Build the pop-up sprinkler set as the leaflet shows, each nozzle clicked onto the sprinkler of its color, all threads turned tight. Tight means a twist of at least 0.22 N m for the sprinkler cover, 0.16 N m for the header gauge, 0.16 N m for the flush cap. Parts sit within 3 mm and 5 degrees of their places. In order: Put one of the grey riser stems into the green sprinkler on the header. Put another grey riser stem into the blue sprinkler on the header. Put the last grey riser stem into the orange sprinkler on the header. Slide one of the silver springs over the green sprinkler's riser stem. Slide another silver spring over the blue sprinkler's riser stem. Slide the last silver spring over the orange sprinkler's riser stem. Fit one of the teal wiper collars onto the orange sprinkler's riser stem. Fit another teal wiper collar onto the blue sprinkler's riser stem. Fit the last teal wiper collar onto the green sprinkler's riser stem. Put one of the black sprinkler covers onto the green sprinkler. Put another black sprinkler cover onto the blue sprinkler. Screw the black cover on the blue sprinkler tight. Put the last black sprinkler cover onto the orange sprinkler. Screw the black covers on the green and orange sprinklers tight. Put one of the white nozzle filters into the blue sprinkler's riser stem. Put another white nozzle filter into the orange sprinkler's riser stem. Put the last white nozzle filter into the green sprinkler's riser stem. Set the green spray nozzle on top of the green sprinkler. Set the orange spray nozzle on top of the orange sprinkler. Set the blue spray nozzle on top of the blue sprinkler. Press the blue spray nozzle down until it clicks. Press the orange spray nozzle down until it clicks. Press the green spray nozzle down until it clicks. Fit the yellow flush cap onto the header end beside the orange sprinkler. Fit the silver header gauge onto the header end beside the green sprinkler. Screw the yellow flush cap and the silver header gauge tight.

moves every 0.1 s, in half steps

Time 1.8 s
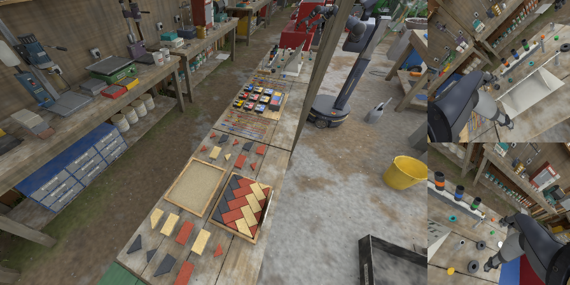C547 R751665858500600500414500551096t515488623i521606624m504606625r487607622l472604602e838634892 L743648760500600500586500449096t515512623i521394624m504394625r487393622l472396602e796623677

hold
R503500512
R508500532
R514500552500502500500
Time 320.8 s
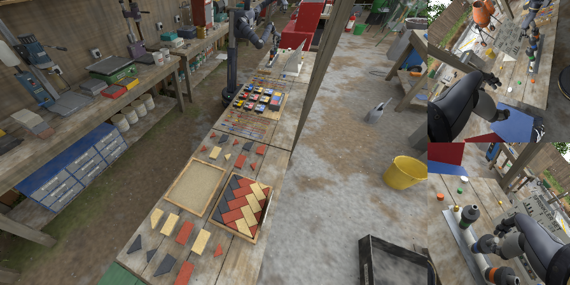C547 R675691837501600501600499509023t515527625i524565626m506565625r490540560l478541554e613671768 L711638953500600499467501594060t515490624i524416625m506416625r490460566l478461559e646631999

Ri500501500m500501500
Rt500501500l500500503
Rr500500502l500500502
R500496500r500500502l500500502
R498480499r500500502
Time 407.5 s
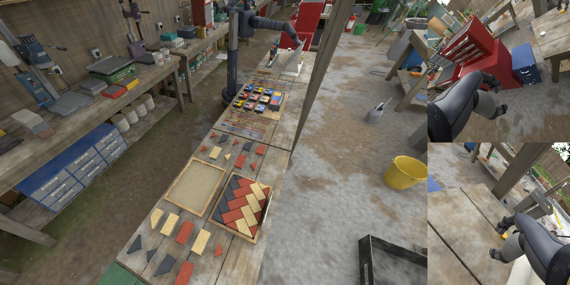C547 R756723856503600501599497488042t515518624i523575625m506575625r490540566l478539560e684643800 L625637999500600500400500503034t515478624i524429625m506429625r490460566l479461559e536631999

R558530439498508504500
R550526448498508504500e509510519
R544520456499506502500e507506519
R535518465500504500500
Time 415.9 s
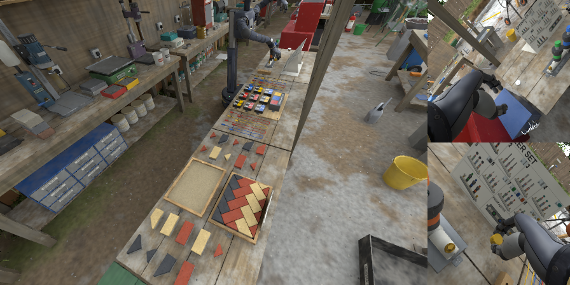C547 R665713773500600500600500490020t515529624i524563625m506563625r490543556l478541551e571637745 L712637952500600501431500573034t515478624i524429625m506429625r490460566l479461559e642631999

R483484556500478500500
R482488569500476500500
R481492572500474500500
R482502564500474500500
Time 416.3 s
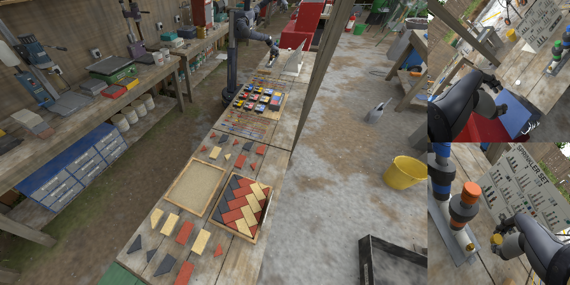C547 R661710788500600500600500509020t515529624i524563625m506563625r490543556l478541551e572636745 L712637952500600500431500573034t515478624i524429625m506429625r490460566l479461559e642631999

R486512551500478500500
R492524532500484500500
R497528516502488501500e515502500
R498520504502492501500
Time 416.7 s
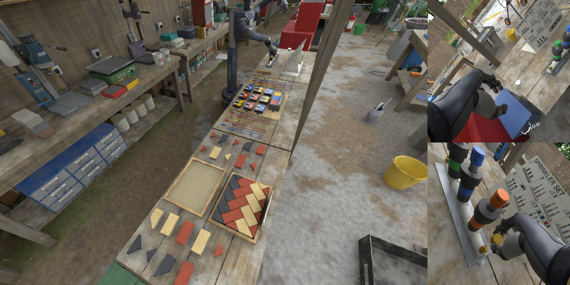C547 R659715795500600500598500522020t515529624i524563625m506563625r490543556l478541551e575637745 L712637952500600500431500573034t515478624i524429625m506429625r490460566l479461559e642631999

hold
Rt503517495
hold
R500500500
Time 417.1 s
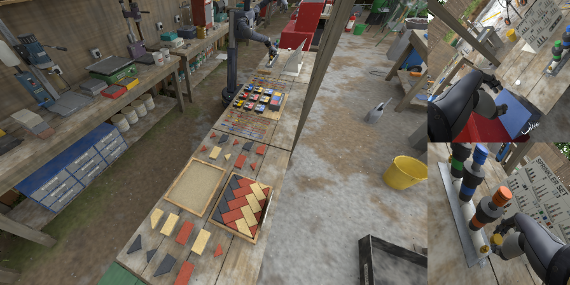C547 R659716795500600500597500523020t516529624i524563625m506563625r490543556l478541551e575637745 L712637952500600500431500573034t515478624i524429625m506429625r490460566l479461559e642631999

hold
R494504499
R480510495
R474514495499500497500
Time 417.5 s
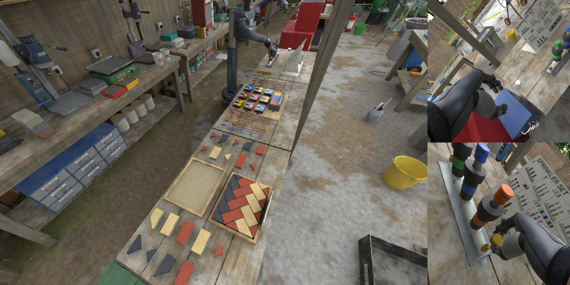C547 R657717795500600500597500523020t517529624i524563625m506563625r490543556l478541551e573638745 L712637952500600500431500573034t515478624i524429625m506429625r490460566l479461559e642631999

R480516495
R488514497500500500500
R496514498
R500514500
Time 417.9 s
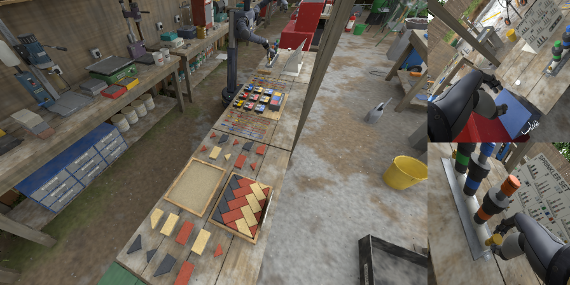C547 R654720794500600500597500523020t517529624i524563625m506563625r490543556l478541551e571640745 L712637952500600500431500573034t515478624i524429625m506429625r490460566l479461559e642631999

R500516500
R500514500
R500508500t500517495
R500506500
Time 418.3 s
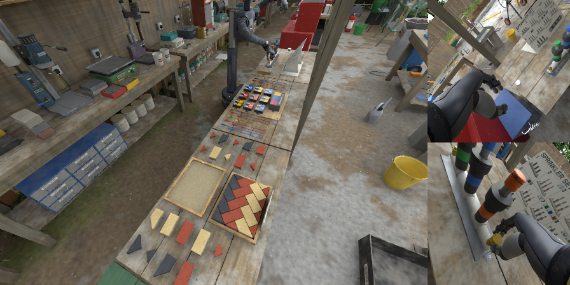C547 R654723794500600500597500523020t516529624i524563625m506563625r490543556l478541551e571641745 L712637952500600500431500573034t515478624i524429625m506429625r490460566l479461559e642631999

R500506500
hold
R498504499
hold
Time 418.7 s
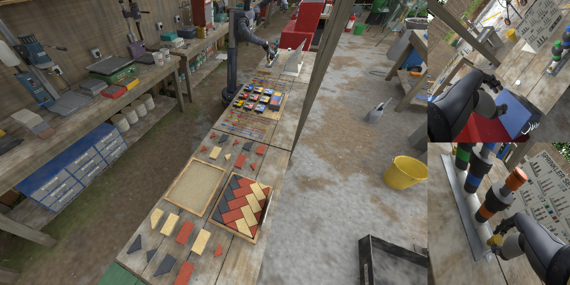C547 R654723794501600500597499523020t515529624i524563625m506563625r490543556l478541551e571642745 L712637952500600500431500573034t515478624i524429625m506429625r490460566l479461559e642631999

hold
R497504501499536502500
R497504501499572502500
R498504499500590500500e536542508
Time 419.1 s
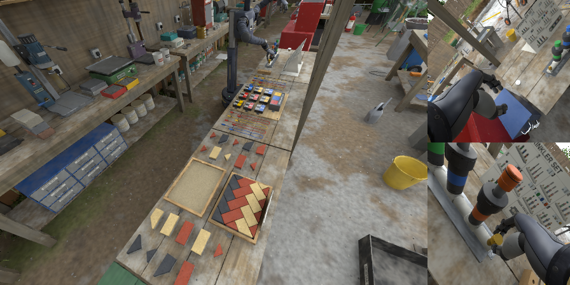C547 R654723794500600500599500489020t514529624i524563625m506564625r490543556l478541551e572646745 L712637952500600500431500573034t515478624i524429625m506429625r490460566l479461559e642631999

R498504499501596498500
R500504500500600500500t504517495
R500504500500598500500e586546528
R498504499500570500500
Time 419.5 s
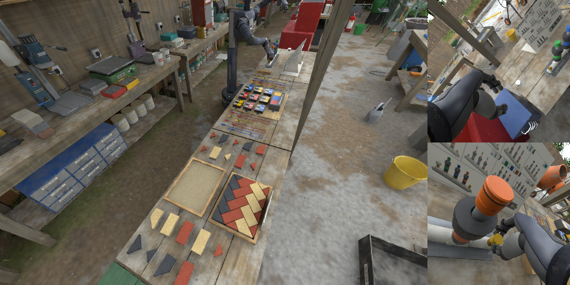C547 R654723794501600500568499427020t515529624i524563625m506563625r490543556l478541551e587655749 L712637952500600500431500573034t515478624i524429625m506429625r490460566l479461559e642631999

R498502499499530502500
hold
hold
Rt502511497i499493498m500494498 L507506490500498500500t500506500i500493500m500494500
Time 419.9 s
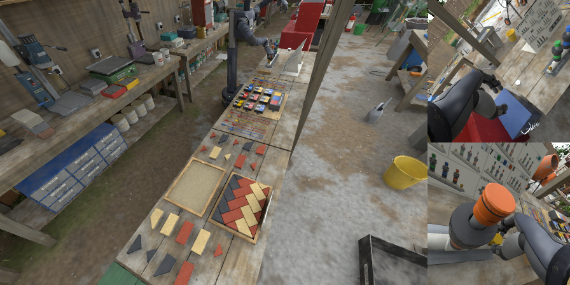C547 R654723794500600500563500423020t516529624i524563625m506563625r490543556l478541551e590657751 L712637952500600500431500573034t515478624i524429625m506428625r490460566l479461559e642631999

R500500500t500503500i500498500m500499500 L517518481500496500500t500513500i500487500m500488500
Rt500499500i500501500m500501500 L526540472500494500500
R499496502t500498500i500502500m500502500 L528560467500492500500t500507500
R499480502t500497500i500504500m500504500 L531574466500490500500
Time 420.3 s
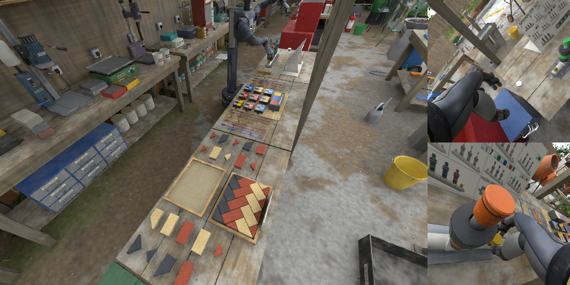C547 R654723794500600500563500423025t515526624i524566626m506566626r490543556l478541551e590657751 L718647945500600501428499569058t515490624i524417625m506417625r490460566l479461559e644631999

R499462497t500495500i500506500m500506500r500500501l500500501 L533584465500488500500
R495444487500498500500t500496500i499505500m500505500r500498504l500499503 L534588463501488498500
R489432475500494500500t500498500r500499504l501497504e466454483 L532588462499488497500
R482428457500492500500r500498506l501498505e440448477 L532588462498488499500
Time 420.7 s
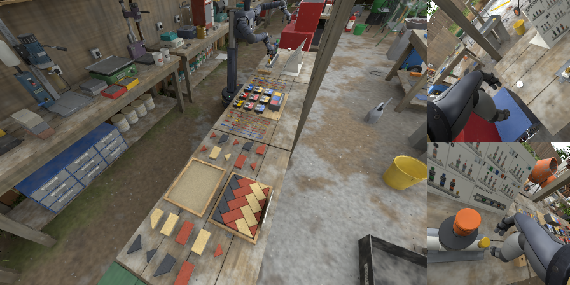C547 R652710791500600500566500425034t515522624i523571626m506571626r490542559l478539554e586650748 L726667937500600500422500562059t515490624i524416625m506417625r490460566l479461559e647632999

R478426442500490500500l500500503e418448478 L532588462500488500500
R474426436500488500500r499500504l500500502 L533588460501488498500
R473428433500488500500r500500502l500500502 L533588460499488497500
R472430430500488500500r500500502l501499502 L534588463498488499500
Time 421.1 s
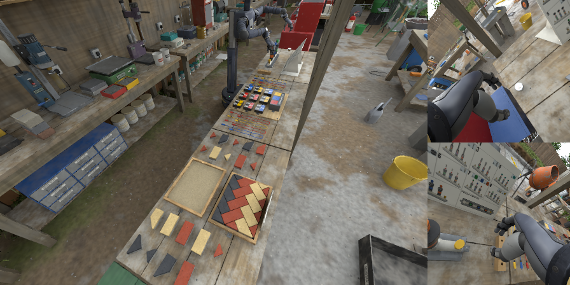C547 R647693776500600500572500430034t515522624i523571626m506571626r490541564l478539558e566640745 L733687929500600500416500555059t515490624i524416625m506417625r490460566l479461559e656636999

R470430431500488500500r500500502l501500502 L533588465500488500500
R469430433500490500500r500500502 L534588463501488498500
R465430436500490500500 L534588463501488498500
R460430438500488500500 L534586463501488498500
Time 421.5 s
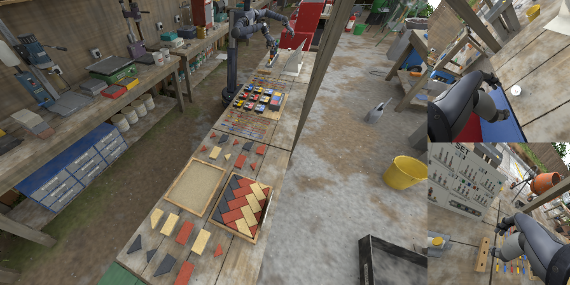C547 R639678762500600500578500437034t515522624i523571626m506571626r490541566l479539559e546636747 L741706921500600500412499547059t515490624i524416625m506417625r490460566l479461559e666644994

R456428441500488500500 L533584465501488498500e540538461
R449428448500488500500 L530576467500490500500
R441430456500488500500 L526564472500492500500
R437432459499488502500 L519554478501492498500
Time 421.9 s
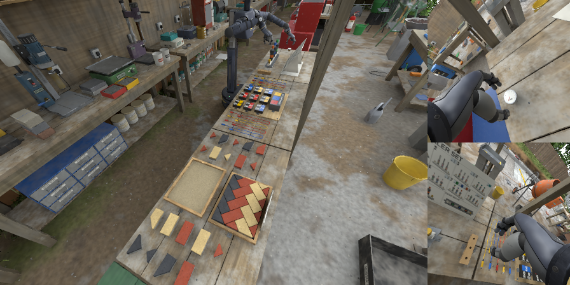C547 R627662751501600500583499444034t515522624i523571626m506571626r490541566l479539559e531636753 L747723914499600500409499541059t515490624i524416625m506417625r490460566l479461559e675653985

R437432460499488502500 L516540483499494497500
R438432463500490500500 L509522491
R439434464500490500500
R445440466500490500500e488512512 L500500500
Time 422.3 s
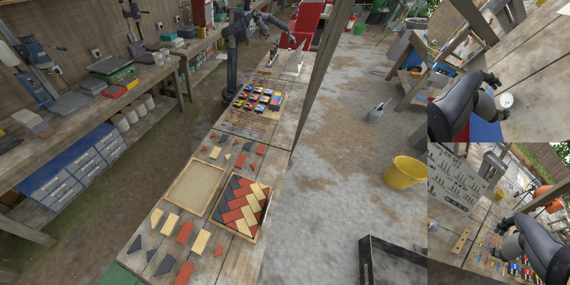C547 R614647742501600500587499451034t515522624i523571626m506571626r490541566l479539559e522637758 L749727912500600500408500539059t515490624i524416625m506417625r490460566l479461559e677656982

R452448470499492502500
R462460476499494502500
R471468482500494500500
R483482490
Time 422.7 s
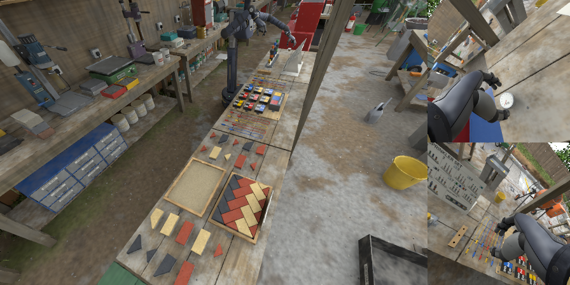C547 R606639738501600500590499456034t515522624i523571626m506571626r490541566l479539559e521638759 L749727912500600500408500539059t515490624i524416625m506417625r490460566l479461559e677657982

hold
hold
hold
hold
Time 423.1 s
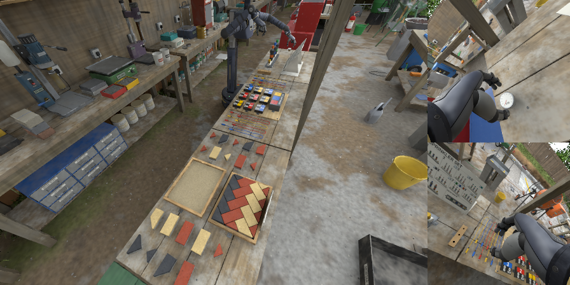C547 R606639738501600500590499456034t515522624i523571626m506571626r490541566l479539559e521638759 L749727912500600500408500539059t515490624i524416625m506417625r490460566l479461559e677657982

hold
L499500502
hold
hold
hold
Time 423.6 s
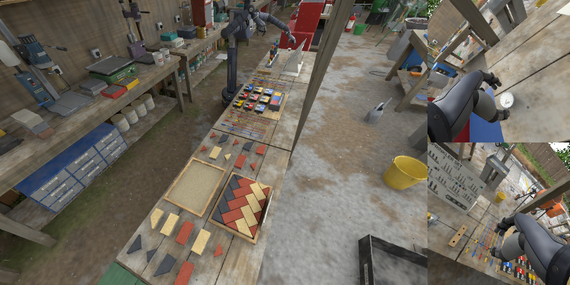C547 R606639738501600500590499455034t515522624i523571626m506571626r490541566l479539559e521638759 L749727912500600500408500539059t515490624i524416625m506417625r490460566l479461559e676656982

L502510501502500501500
L502522501
L500532500
L501534498
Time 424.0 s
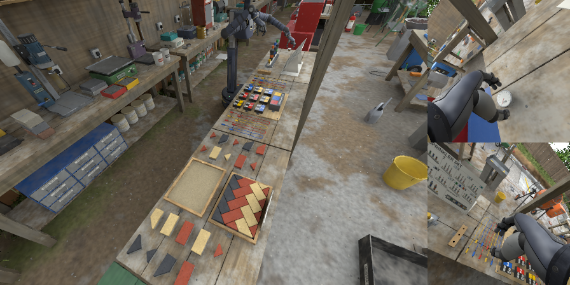C547 R606639738501600500590499456034t515522624i523571626m506571626r490541566l479539559e521638759 L749732912500600501408499539059t515490624i524416625m506417625r490460566l479461559e677658981

L501528498
L500522500t500495500i500505500m500504500
L500514500t500494500i500506500m500505500
L500506500m500505500
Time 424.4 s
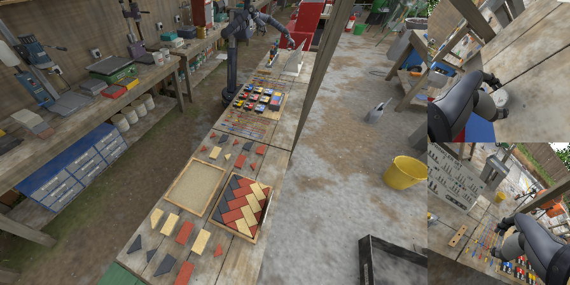C547 R606639738501600500590499455034t515522624i523571626m506571626r490541566l479539559e521638759 L749736912500600500408500539050t515486624i524421625m506421625r490460566l479461559e677660979

Lt500496500i500505500m500505500
Lt500496500i500505500m500505500
Lt500496500m500505500
Lt500496500i500504500m500505500
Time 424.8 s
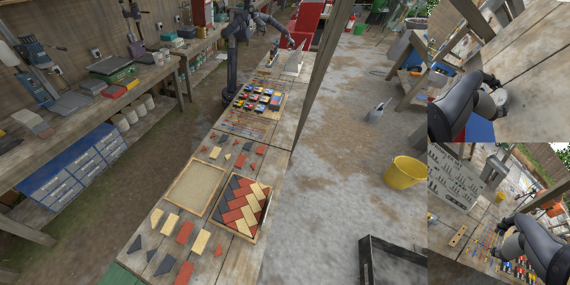C547 R606639738501600500590499455034t515522624i523571626m506571626r490541566l479539559e521638759 L749736912500600501408500539042t515483624i524426625m506426626r490460566l479461559e677661979

Lt500501500i500499500m500505500
Lt501495499i500502500m500502499
L499502502t501487498i499505499m500504498r500500497l500500498
Lt501481497i499508499m500507498
L500500500m500507498r500500497l501500497
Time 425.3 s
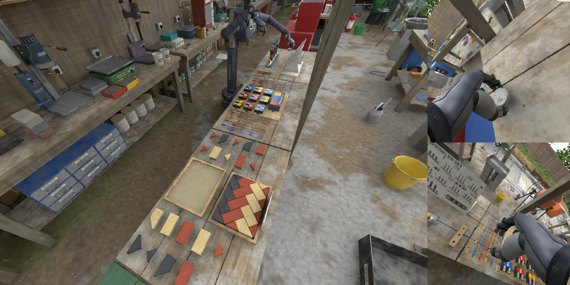C547 R606639738501600500590499455034t515522624i523571626m506571626r490541566l479539559e521638759 L749736912500600501408500539039t515481624i524426625m506427625r490460564l479461558e677661979

Lt501483497i499509499m500509498r500500497
L500498500t500489498i499507499m500507498l501499498
L498482499500498500500r500500497l500500498
L494464495t500488498l500500498
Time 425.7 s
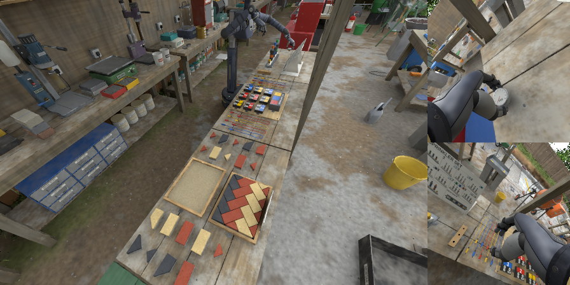C547 R606639738501600500590499455034t515522624i523571626m506571626r490541566l479539559e521638759 L749735912500600501408499538039t515481624i524427625m506427625r491460561l479460555e677660980

L476452485500496500500r499500497l500500498
L457450474500492500500t500487498l500499498e497478512
L438454461500488500500t500485497i499508499m500508498r500499498l500499498
L427460454500488500500t501483497
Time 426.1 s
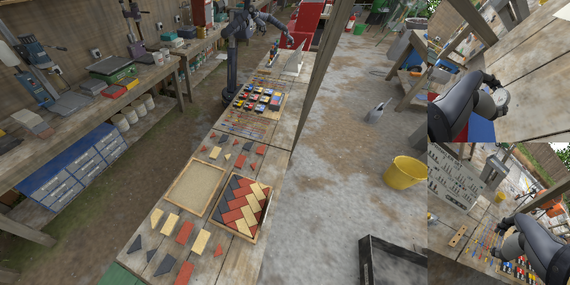C547 R606639738501600500590499455034t515522624i523571626m506571626r490541566l479539559e521638759 L740725907500600500406500533039t515481624i524427625m506428625r490460558l479460552e676656982

L421464451500488500500t501482496i499509498m500509497r500499499l500499499
L421464451499488502500r499499499
L419464450499488502500l500499499
L419464450500488500500
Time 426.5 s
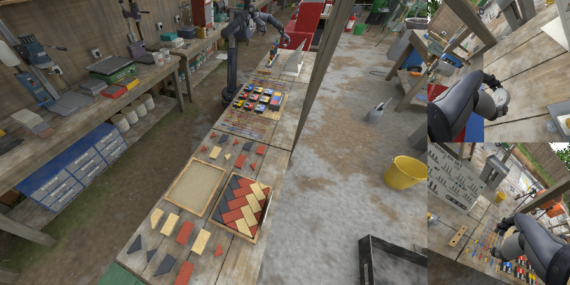C547 R606639738501600500590499455034t515522624i523571626m506571626r490541566l479539559e521638759 L722717896500600500403500524038t515481624i524427625m506428625r490459556l478458551e677658980

L421466451500488500500r500498499
L425468453501490503500e527516455
L432478456501490503500
L440492462500492500500
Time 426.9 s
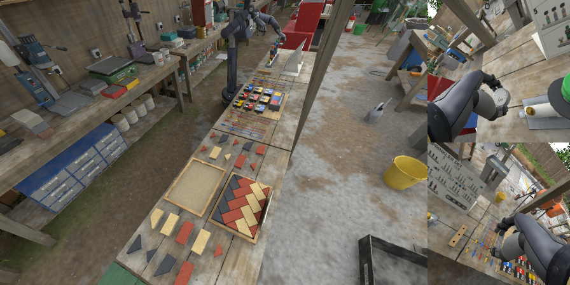C547 R606639738501600500590499455034t515522624i523571626m506571626r490541566l479539559e521638759 L706710886500600500401500515038t515481624i524427625m506428625r490457556l478458551e682662971

L457510474500494500500
L474520484502494501500
L488516492
L496506498499500502500
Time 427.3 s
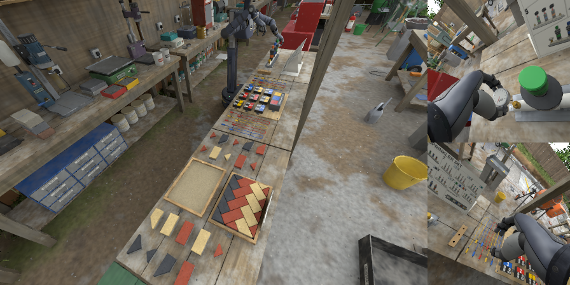C547 R606639738501600500590499455034t515522624i523571626m506571626r490541566l479539559e521638759 L699713882500600501401500511038t515481624i524427625m506428625r490457556l478458551e684667965

hold
hold
L491506496
L479512493
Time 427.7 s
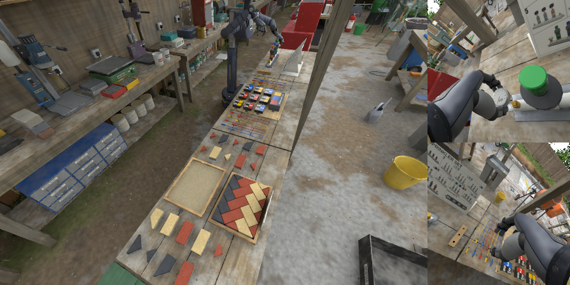C547 R606639738501600500590499455034t515522624i523571626m506571626r490541566l479539559e521638759 L698713882500600500401500511038t515481624i524427625m506428625r490457556l478458551e684668965

L479516493
L486516496
L495514498
L498512499
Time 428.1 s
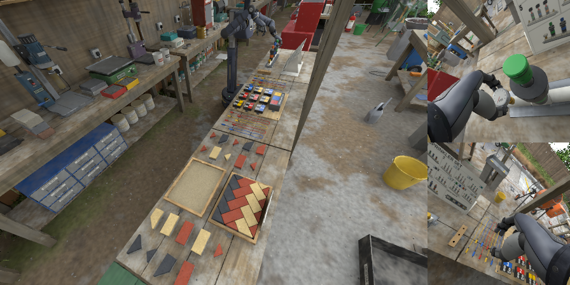C547 R606639738501600500590499455034t515522624i523571626m506571626r490541566l479539559e521638759 L695717880500600500401500511038t515481624i524427625m506428625r490457556l478458551e683670964

L500514500
L500514500
L500510500
L500506500
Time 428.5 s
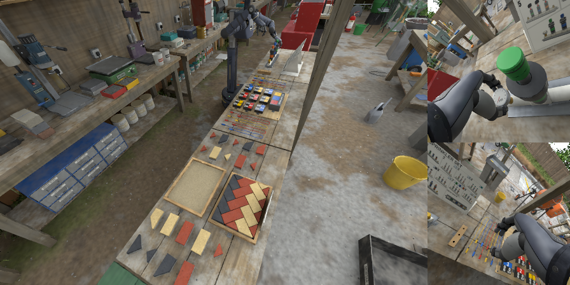C547 R606639738501600500590499455034t515522624i523571626m506571626r490541566l479539559e521638759 L695719880500600500401500511038t515481624i524427625m506428625r490457556l478458551e683671964

L500506500
L500506500
hold
hold
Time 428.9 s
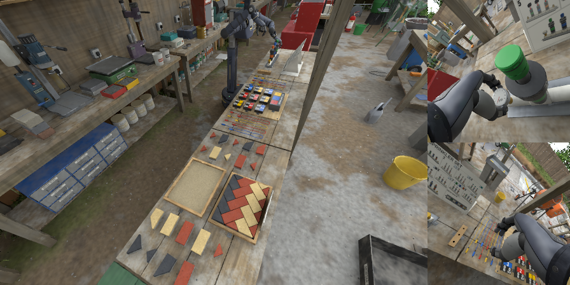C547 R606639738501600500590499455034t515522624i523571626m506571626r490541566l479539559e521638759 L695720880500600500401500511038t515481624i524427625m506428625r490457556l478458551e683672964

hold
L500506500500540500500e493472534
L500506500500578500500
L499504502500592500500m500507499
